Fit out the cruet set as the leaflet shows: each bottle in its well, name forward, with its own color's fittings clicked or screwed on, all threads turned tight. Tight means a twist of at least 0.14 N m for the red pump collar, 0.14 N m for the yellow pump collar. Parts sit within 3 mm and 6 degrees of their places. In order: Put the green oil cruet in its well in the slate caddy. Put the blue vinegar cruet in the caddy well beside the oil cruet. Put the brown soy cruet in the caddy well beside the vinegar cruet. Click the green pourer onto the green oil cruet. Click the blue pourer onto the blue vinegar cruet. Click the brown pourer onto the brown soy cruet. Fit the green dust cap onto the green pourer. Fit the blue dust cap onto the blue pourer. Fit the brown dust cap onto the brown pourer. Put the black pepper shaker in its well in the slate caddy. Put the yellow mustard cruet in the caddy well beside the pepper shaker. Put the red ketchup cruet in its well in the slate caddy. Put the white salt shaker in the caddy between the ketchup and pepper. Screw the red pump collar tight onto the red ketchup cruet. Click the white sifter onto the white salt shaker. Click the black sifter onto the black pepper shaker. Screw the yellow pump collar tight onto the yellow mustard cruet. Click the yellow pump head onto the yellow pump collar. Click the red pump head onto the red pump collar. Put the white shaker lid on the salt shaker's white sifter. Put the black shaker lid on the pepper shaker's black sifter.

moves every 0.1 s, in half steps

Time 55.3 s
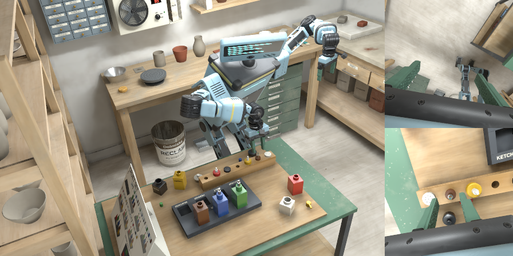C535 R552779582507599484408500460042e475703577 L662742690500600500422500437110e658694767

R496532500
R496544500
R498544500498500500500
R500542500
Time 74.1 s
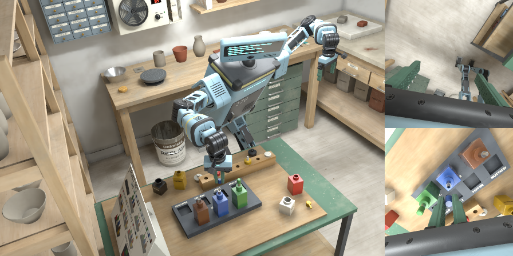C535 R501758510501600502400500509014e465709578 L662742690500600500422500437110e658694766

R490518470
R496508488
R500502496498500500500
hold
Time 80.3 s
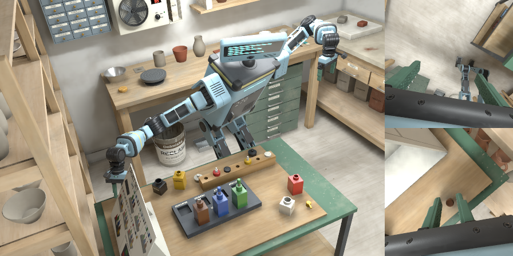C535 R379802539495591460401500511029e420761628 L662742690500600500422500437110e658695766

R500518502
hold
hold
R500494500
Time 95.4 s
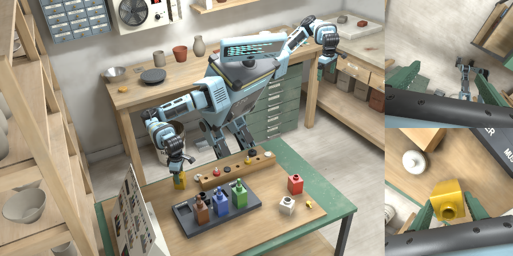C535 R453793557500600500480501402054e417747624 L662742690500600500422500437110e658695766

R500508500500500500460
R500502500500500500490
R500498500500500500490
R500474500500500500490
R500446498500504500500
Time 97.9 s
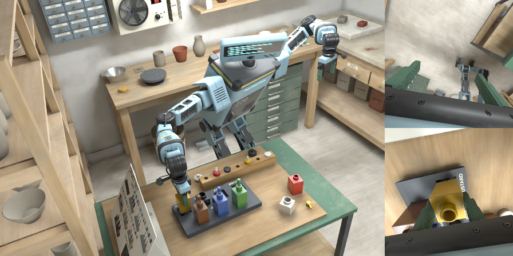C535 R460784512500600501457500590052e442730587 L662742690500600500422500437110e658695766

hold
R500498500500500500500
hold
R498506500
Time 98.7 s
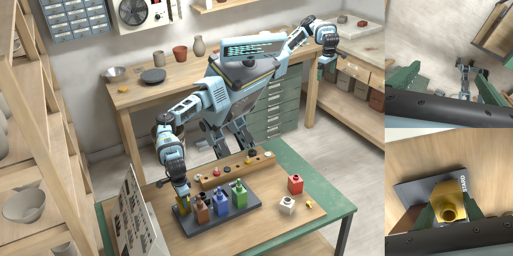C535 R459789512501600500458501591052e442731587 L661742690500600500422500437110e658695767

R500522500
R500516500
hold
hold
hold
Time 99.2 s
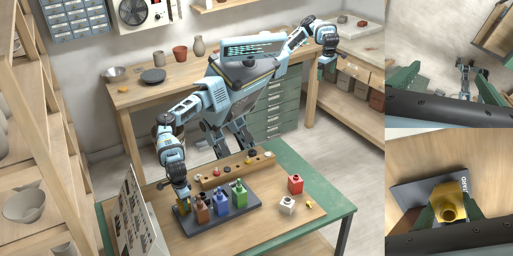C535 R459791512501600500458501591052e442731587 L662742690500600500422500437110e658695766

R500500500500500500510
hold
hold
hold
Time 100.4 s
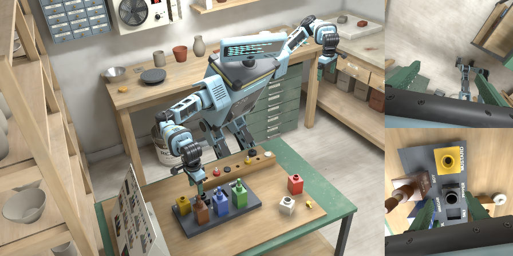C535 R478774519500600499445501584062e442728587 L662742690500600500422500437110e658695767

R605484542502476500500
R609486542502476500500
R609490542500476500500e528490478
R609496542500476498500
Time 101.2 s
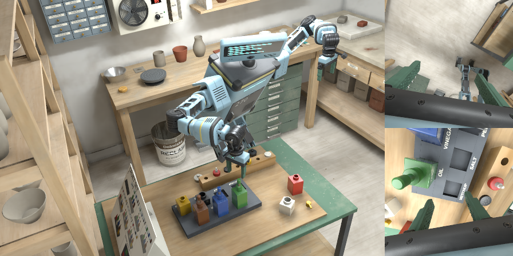C535 R523773538499600500420500560062e456721579 L662742690500600500422500437110e658694766

R558508523500486500500
R530504512
R510502504500498498500
hold
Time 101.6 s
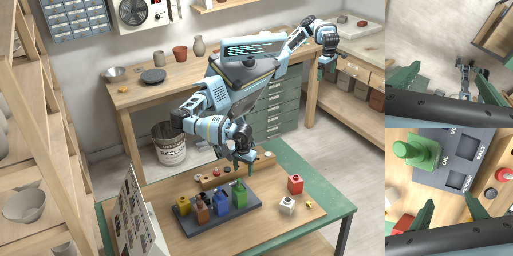C535 R529774540500600500417500556062e461720577 L662742690500600500422500437110e658695766

hold
B500500501
B500499510
B501499527
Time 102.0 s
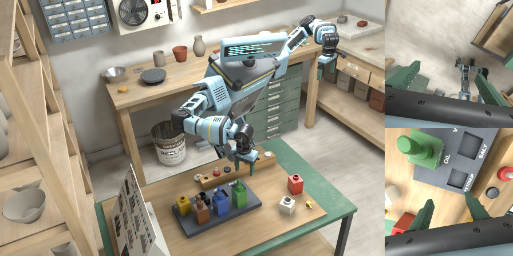C535 R532774540500600500416500554062e462720576 L662742693500600500424500436110e657695768

B502499545
B502499557
B503499560
B503500556
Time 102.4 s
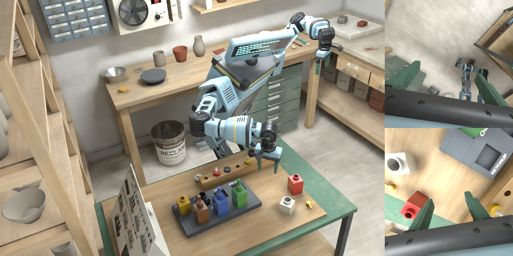C535 R560774541500600500408500540062e483720565 L662742713500600500435500424110e646695785

B502500544
B501500528
hold
hold
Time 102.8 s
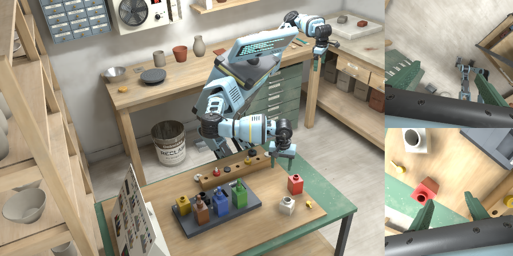C535 R571774543500600500406500533062e497720561 L662742722500600500441500419110e638695795

hold
hold
hold
R514490496500522500504
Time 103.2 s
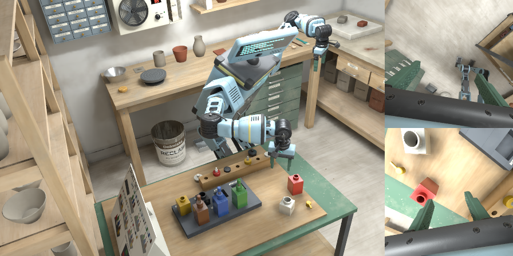C535 R571773542500600500406500535062e496720561 L662742721500600500441500420110e639695794

R529484492500546500500
R543492489500564500500
R549506487500576500500
R552516485500582500500e555498497
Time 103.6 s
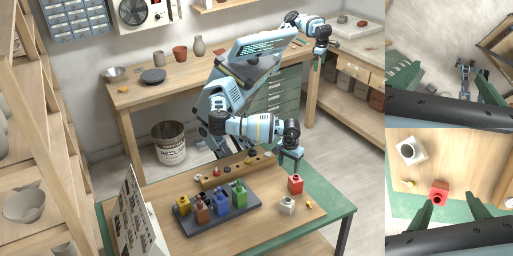C535 R581773540500600500435500576066e505717561 L662742722500600500441500420110e639695794

R549522487500578500500
R538532490498560499500
R525536492498540499500
R512524495498522499500
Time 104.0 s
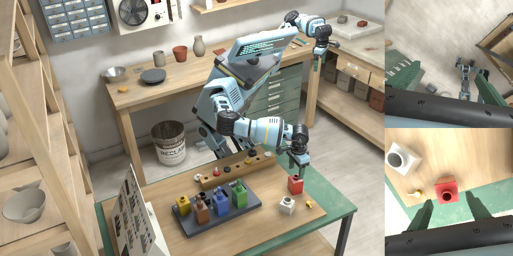C535 R588779538500600500470500595066e514718560 L662742722500600500441500420110e639694794

hold
hold
hold
R500500500500468500500
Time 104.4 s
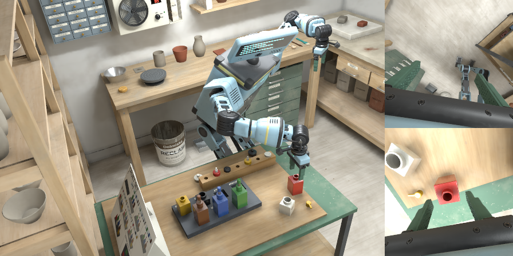C535 R588779538500600500469500595066e515718560 L662742722500600500441500420110e639694794

R501502498502436501500
R499502498502418501500
R498500499501412498500e497510497
R498498499501408498500
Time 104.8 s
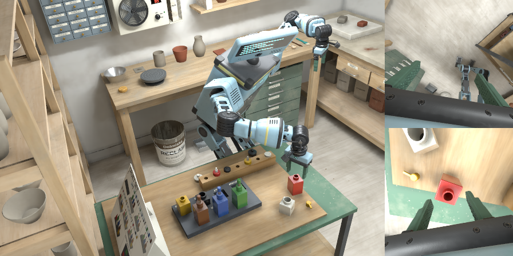C535 R588780537500600500420500559066e514719560 L662742721500600500441500420110e639694794

R498500499500408500500
R501500498500408500500
R502502499500410500500e502508499
R501508498500420500500
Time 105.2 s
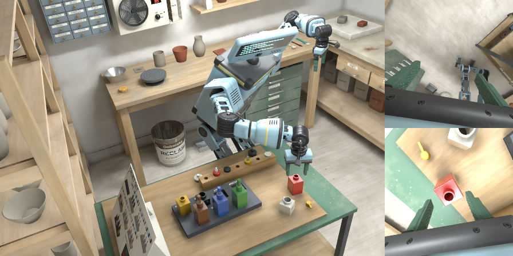C535 R588780537500600500400500496066e514720560 L662742722500600500441500420110e639694794

R498518499500436500500
R500534500500462500500
R500552500500486500500
R500556500
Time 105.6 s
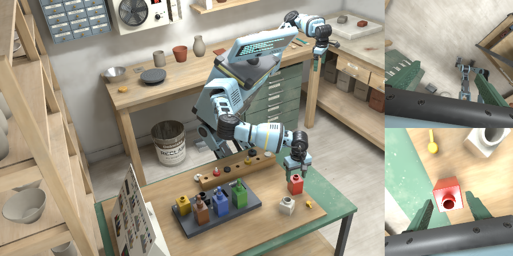C535 R588788537500600500404500472066e515723559 L662742722500600500441500420110e639694794

R498550499500500500460
R500530500500500500460
R500510500500500500460
R500504500500500500490
R500498500500500500490
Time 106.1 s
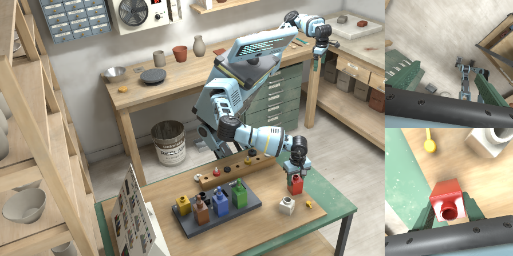C535 R588793537500600500404500472052e515725559 L662742722500600500441500420110e639694794

R500476500500500500490
R498448499e489488501
R487428503500490500500
R468426504500474500500
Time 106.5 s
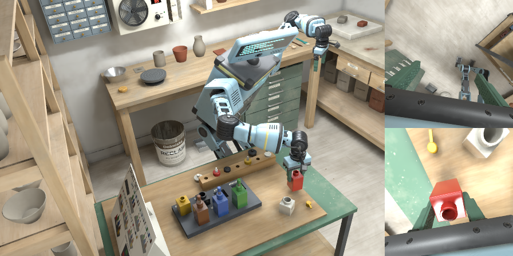C535 R587784537500600500405500469052e513722559 L662742721500600500441500420110e639695794

R434446505500450500500
R405470507500430500500
R390486507502420501500
R390490507502418501500
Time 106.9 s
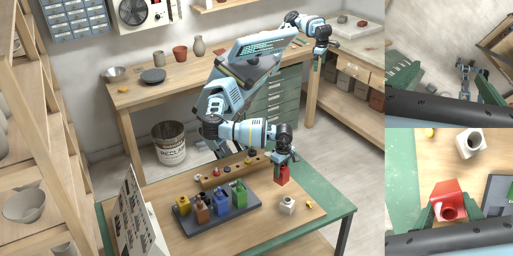C535 R569776538500600500429500430052e495722561 L662742721500600500441500420110e639695794

R390496509502416501500
R390500509502416501500
R390506509500416500500
R390512509500416500500
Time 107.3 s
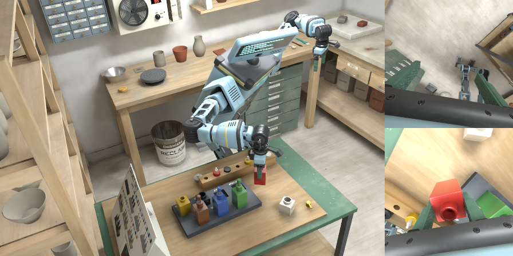C535 R545776540501600500484500401052e473730568 L662742721500600500441500420110e639695794

R392516507502418501500
R398520507501424502500e426544548
R426530506499444502500e447530541
R455534504499466502500
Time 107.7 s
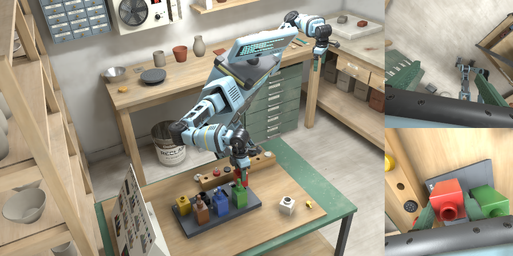C535 R525781541500600500537500407052e458739578 L661742721500600500441500420110e639694794

R481522501500484500500
hold
hold
hold
hold
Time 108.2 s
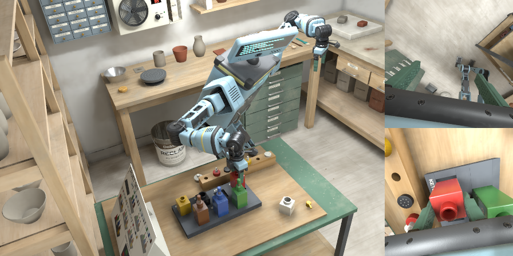C535 R522784541500600500543500410052e456740579 L662742721500600500441500420110e639694794

R503506503499502502500
R507512506
R505516504
R502518501
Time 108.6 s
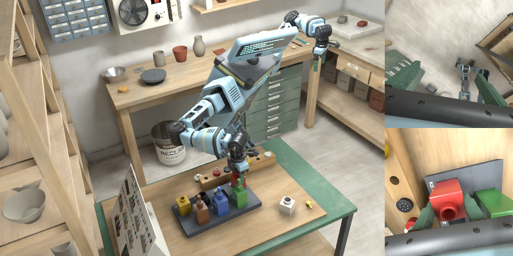C535 R523787542499600500542500409052e456740579 L662742721500600500441500420110e639694794

R500522500
R498524499
R500516500
hold
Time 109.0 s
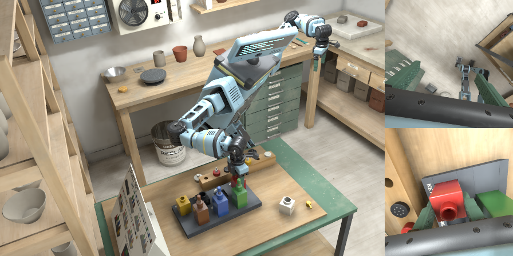C535 R523791542500600500542500409052e456740579 L662742722500600500441500420110e639694794

hold
hold
R500502500500500500510
hold
hold
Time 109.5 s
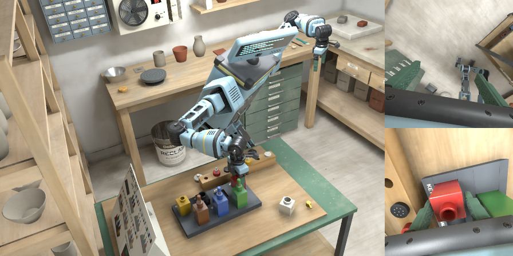C535 R523791542500600499542499409062e456740579 L662742722500600500441500420110e639694794

hold
R500484500
R500454500
R510430494500498500504
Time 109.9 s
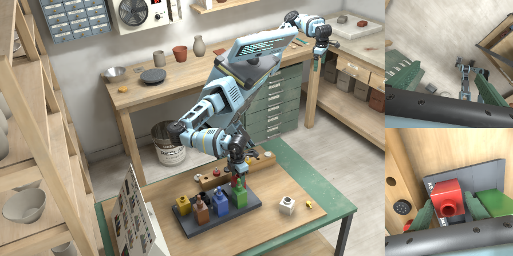C535 R523787542500600499542500409062e456740579 L662742721500600500441500420110e639694794

R527420485500492500500
R553436467502484501500
R579470447502476501500
R597498436500470500500
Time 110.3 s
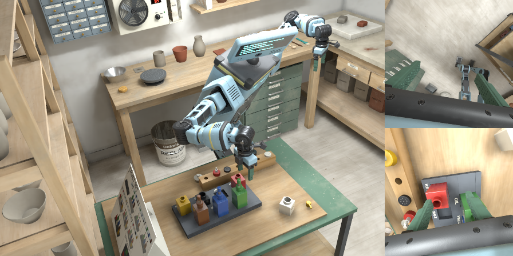C535 R534774535499600500552500415066e467733571 L662742722500600500441500420110e639694794

R602508433501468498500e601456449
R602512431501466498500e609468458
R600518432498466499500e614478465
R597522434498468499500
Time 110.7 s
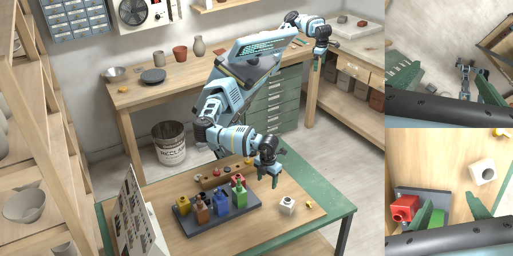C535 R555777521499600501571501430066e491725562 L662742721500600500441500420110e639695794

R597528436499470498500
R579536447499476498500
R551542466498484499500
R524538482498490499500
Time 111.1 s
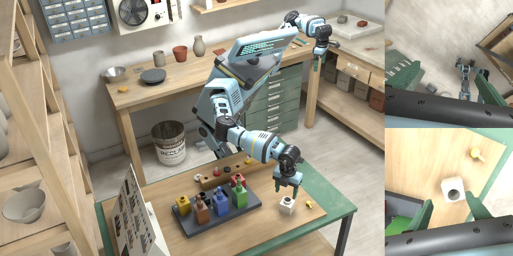C535 R572783510500600501583501444066e513725559 L662742721500600500441500420110e639694794

R508520492
hold
hold
hold
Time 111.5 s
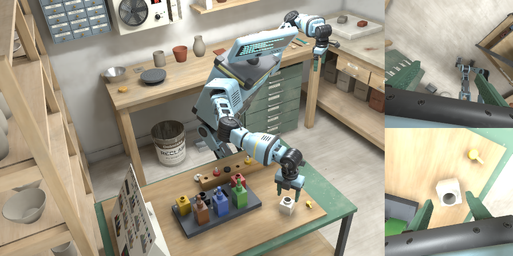C535 R573786509500600500584500445066e515726559 L662742722500600500441500420110e639694794

R497516495500502500500
R496532493498502501500
R497540495498502501500
R500538500
